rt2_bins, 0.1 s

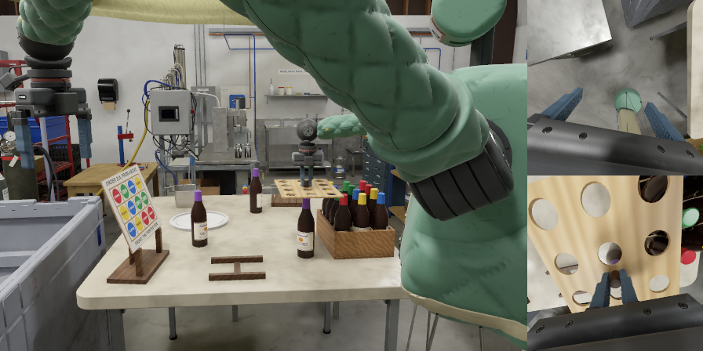R 640 -611 295, 1 0 -100, -86 -51 -1, 17. L 726 415 546, 0 0 -100, 0 -100 0, 110. Base. Camera 54 937 667, 44 -88 -20, -90 -45 -1

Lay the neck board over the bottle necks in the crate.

0 115 110 128 128 128 128 255 128 128 128 128 128 128 0 128 128 128
